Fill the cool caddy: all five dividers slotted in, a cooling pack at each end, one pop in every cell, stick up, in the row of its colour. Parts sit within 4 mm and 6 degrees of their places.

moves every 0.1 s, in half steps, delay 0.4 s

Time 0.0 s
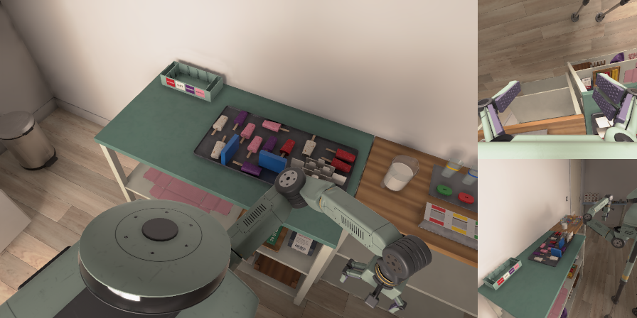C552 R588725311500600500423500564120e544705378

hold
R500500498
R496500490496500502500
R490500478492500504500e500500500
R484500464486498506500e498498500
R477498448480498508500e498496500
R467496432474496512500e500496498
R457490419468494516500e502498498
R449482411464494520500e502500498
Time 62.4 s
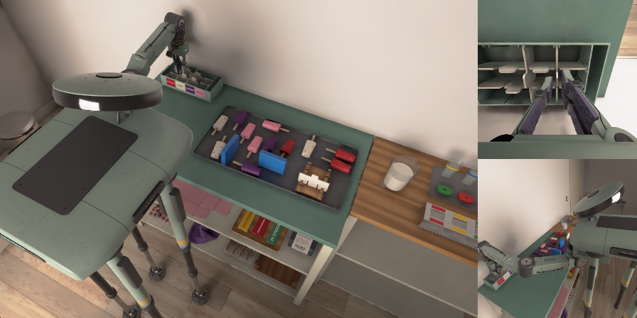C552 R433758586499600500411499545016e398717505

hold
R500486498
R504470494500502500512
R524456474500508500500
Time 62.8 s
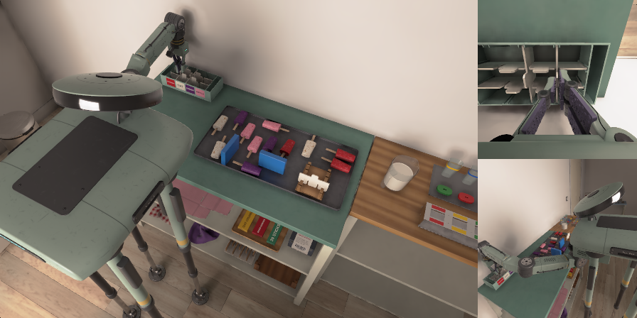C552 R433758586499600500411499545006e398717505

R547450451500514500500e486470486
R565460429500520500500e478472482
R575474415500524500500e476482484
R581488409498524500500e482492488
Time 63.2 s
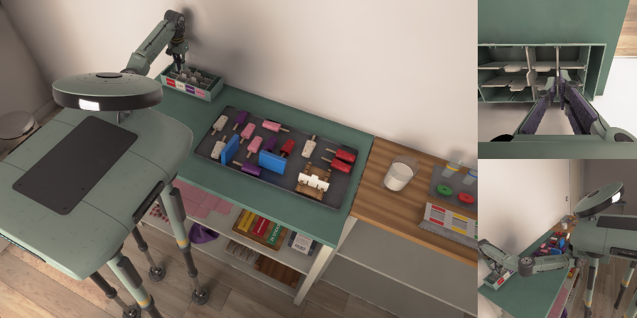C552 R434754585499600500411499546010e398715505

R585492405498526500500e490496494
R585496403498526498500e496500498
R583498407498526498500e506496502
R587500405498526498500e516494506
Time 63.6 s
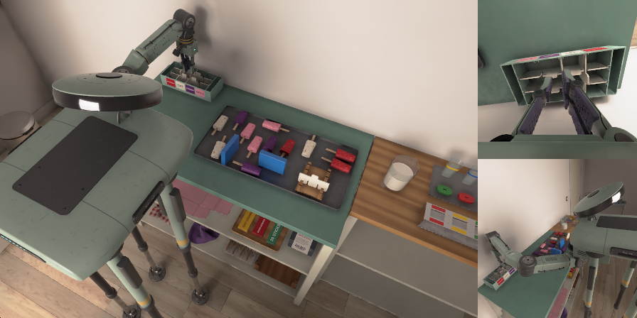C552 R450746567499600501421498561018e393710501

R589498405498528500500e526494510
R585498407498526500500e532494512
R583498407496526498500e538494514
R585496405498526498500e546490515
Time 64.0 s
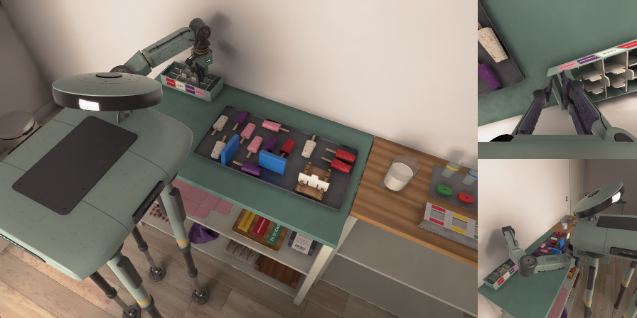C552 R466746549499600502432498573018e393709500

R583496407498526500500e554492517
R583498407498526500500e562492517
R587498405498528498500e570490515
R585498407498526498500e574490513
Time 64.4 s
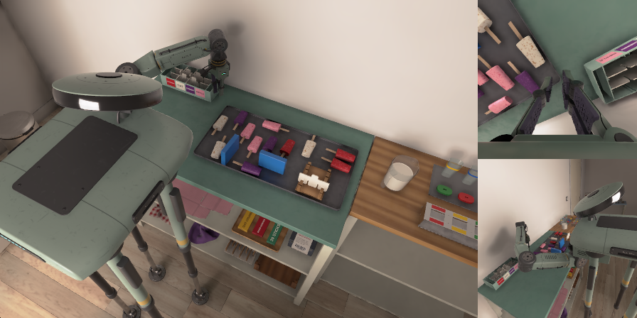C552 R487745526499600501450499586018e402706503

R583496407498526500500e582486509
R583496409500526500500e586488505
R585498405500526498500e592490501
R585498405498526498500e596490495
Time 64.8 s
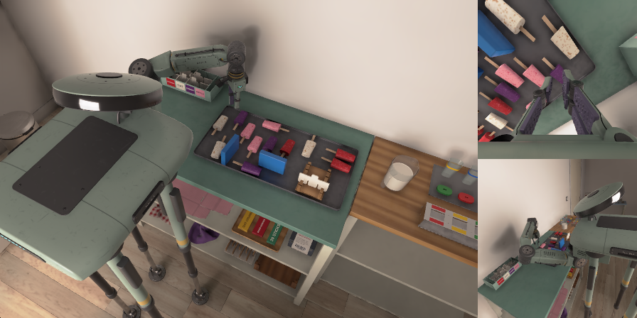C552 R502745509499600501466499594018e413705506

R581498409498526500500e596490489
R581498411500526500500e600492483
R585498407500526498500e604492475
R585496407498526498500e602494469
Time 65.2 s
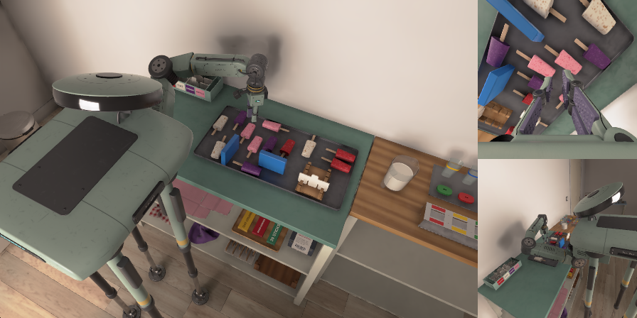C552 R523744486500600501487499599018e437701507

R583496409498526498500e602498461
R583498407500526498500e603498453
R583498407500526498500e601500445
R583496407500526498500e597502439
